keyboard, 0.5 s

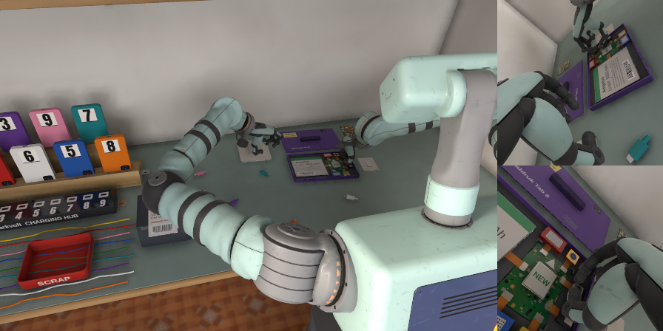R 317 675 853, 0 100 -4, -5 4 100, 2, tips 15 28 91, 17 49 92, 6 38 52. L 65 612 818, 16 98 8, -87 18 -46, 19, tips 14 -17 90, 14 -62 91, 6 -37 62. Base. Camera 683, 1 63 77, 100 -1 0

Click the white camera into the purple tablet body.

R> d2 r7 s7 k1 q1 z22 thumb -2 -13 0 index -3 14 -1 middle 0 -1 7 L> x1
